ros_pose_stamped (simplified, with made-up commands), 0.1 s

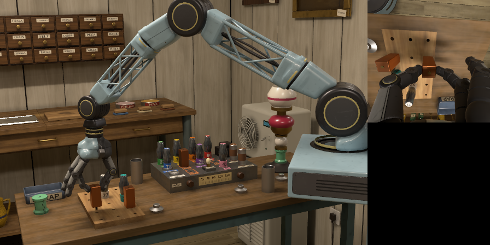R 857 -9 120, 3 4 -100, 75 66 5, 26, tips 0 -25 175, 30 96 176, 0 24 177, -30 101 174. Base. Camera 44 1346 669, 33 -92 -21, -94 -33 -3
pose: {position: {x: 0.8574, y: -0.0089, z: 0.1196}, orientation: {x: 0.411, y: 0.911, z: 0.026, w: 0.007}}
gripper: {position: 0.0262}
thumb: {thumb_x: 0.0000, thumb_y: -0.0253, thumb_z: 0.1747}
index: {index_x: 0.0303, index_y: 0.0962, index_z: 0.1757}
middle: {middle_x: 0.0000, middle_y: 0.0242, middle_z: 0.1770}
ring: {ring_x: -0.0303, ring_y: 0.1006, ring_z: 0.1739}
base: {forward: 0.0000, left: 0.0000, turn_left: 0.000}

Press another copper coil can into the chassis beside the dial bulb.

pose: {position: {x: 0.8573, y: -0.0088, z: 0.1198}, orientation: {x: 0.411, y: 0.911, z: 0.027, w: 0.007}}
gripper: {position: 0.0112}
thumb: {thumb_x: 0.0000, thumb_y: 0.0159, thumb_z: 0.1521}
index: {index_x: 0.0303, index_y: 0.0957, index_z: 0.1758}
middle: {middle_x: 0.0000, middle_y: -0.0345, middle_z: 0.1367}
ring: {ring_x: -0.0303, ring_y: 0.0962, ring_z: 0.1760}
